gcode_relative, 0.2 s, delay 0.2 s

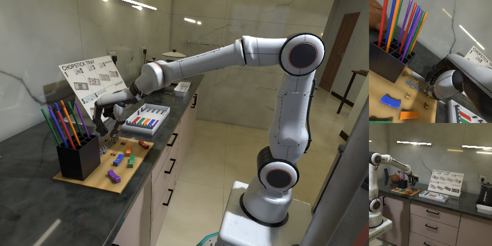R 659 98 928, 17 3 -98, 97 19 17, 12, tips 21 50 177, 34 83 178, 9 84 178, -14 57 94, -30 56 85. Base. Camera 162 647 1309, 31 -85 -42, -92 -37 9

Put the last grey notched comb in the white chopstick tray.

G91 G1 X0.1 Y-0.4 Z-18.8
